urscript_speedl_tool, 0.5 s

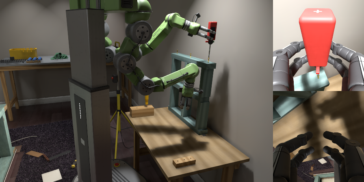R 313 517 1256, -6 98 20, -17 19 -97, 20, tips 19 -19 147, 18 18 147, -18 18 146, -18 -18 146. L 455 76 1323, 94 34 -3, -4 3 -100, 35, tips 18 24 146, 18 -27 146, -18 -26 146, -18 25 146. Base. Camera 743, 0 31 95, 100 -1 0

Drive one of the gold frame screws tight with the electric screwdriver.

speedl(in_tool([-0.001, 0.000, -0.001, 0.00, 0.00, 0.00]), a=5) # right
rq_move(214) # right
set_thumb([0.000, 0.000, 0.000]) # right
set_index([0.000, 0.000, 0.000]) # right
set_middle([0.000, 0.000, 0.000]) # right
set_ring([0.000, 0.000, 0.000]) # right
speedl(in_tool([-0.025, 0.000, 0.007, 0.00, 0.00, 0.00]), a=5) # left
rq_move(214) # left
set_thumb([0.000, 0.000, 0.000]) # left
set_index([0.000, 0.000, 0.000]) # left
set_middle([0.000, 0.000, 0.000]) # left
set_ring([0.000, 0.000, 0.000]) # left
set_base([0.000, 0.000, 0.000])
